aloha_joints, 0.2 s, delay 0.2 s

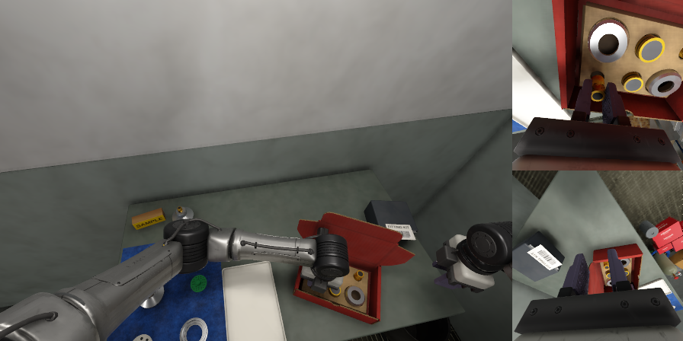R joints 79 28 -92 70 83 -80 -64, 635 -188 184, 0 0 -100, -96 -30 0, 30. L joints 46 17 -67 89 48 -95 79, 487 42 66, 0 0 -100, 30 -95 0, 19. Torso joints 441. Base. Camera 222 47 768, 52 40 -76, 61 -79 0
[0.800, 0.300, -1.172, 1.559, 0.839, -1.652, 1.383, 0.20, 1.382, 0.493, -1.598, 1.228, 1.454, -1.404, -1.125, 0.32, 0.441, 0.000, 0.000, 0.000]

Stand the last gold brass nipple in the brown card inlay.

[0.792, 0.301, -1.175, 1.552, 0.832, -1.641, 1.379, 0.10, 1.382, 0.493, -1.598, 1.228, 1.454, -1.404, -1.124, 0.32, 0.441, 0.000, 0.000, 0.000]
